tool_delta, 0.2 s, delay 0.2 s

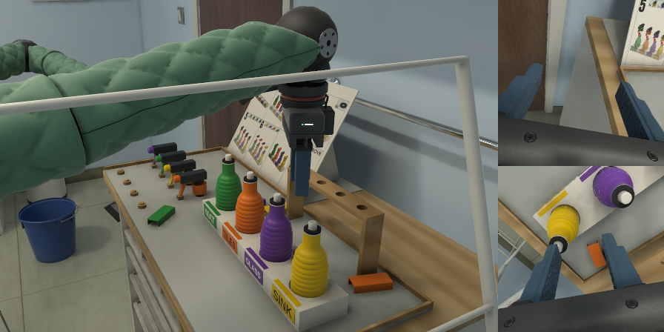R 76 281 629, 0 100 0, -2 0 100, 44. L -245 383 1393, 89 41 22, 24 0 -97, 78. Base. Camera 498, 0 38 93, 100 0 0

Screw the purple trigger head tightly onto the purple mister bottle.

R549590503500500492500 L500500500499500500500 B500500499
